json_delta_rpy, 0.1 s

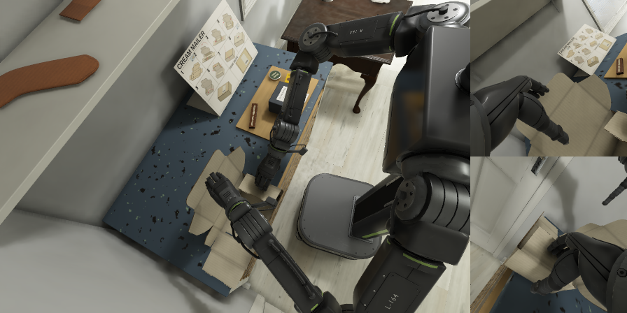R 393 121 891, 5 17 -98, 25 95 18, 67, tips 13 0 104, 17 79 105, 3 80 105, -11 79 102, -23 79 90. L 495 232 1066, 32 -23 -92, -76 52 -39, 81, tips 12 9 104, 18 -86 105, 3 -88 105, -10 -88 102, -23 -84 88. Base. Camera 313 391 1759, 25 -34 -91, -94 -31 -14

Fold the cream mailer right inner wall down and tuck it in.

{"right": {"grip": 0.82, "middle": {"middle_x": -0.3, "middle_y": -1.1, "middle_z": 0.2}}, "left": {"position": {"x": 15.8, "y": -3.4, "z": -3.8}, "rotation": {"roll": 0.2, "pitch": 0.0, "yaw": 0.3}}}
